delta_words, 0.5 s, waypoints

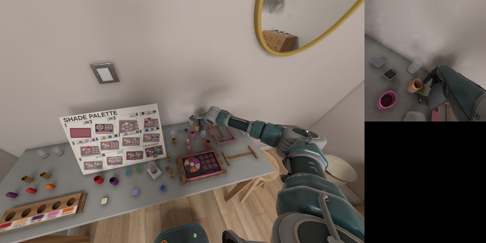R 121 606 538, -2 100 1, -12 -1 99, 20, tips 15 22 124, 15 71 125, 6 44 74, -10 40 66, -22 39 60. Base. Camera 629, 0 72 69, 100 0 0

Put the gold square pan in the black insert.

R down 11t500500500i500500500m500499501r499500500l500500500 B500500500
